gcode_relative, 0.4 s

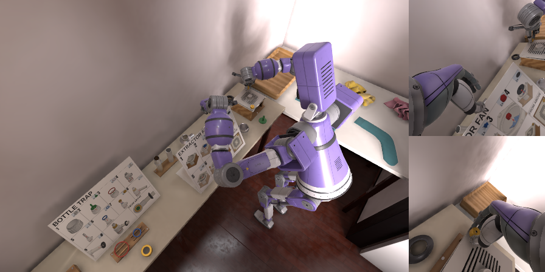R 585 -169 971, 1 0 -100, 30 -95 0, 17, tips 15 30 125, 24 61 126, 6 62 125, -10 42 56. L 446 301 1183, 0 0 -100, -95 30 0, 33, tips 15 -23 124, 24 -71 126, 7 -71 125, -10 -40 66. Base. Camera -111 815 2097, 43 -37 -82, -67 -74 -2

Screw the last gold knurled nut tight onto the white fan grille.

T1 G91 G1 X0.1 Y0.2 Z0.1 A0.2 B-0.2 C-12.5 S1.7
T2 G91 G1 X0.0 Y0.0 Z0.0 A0.0 B0.0 C0.0 S33.3
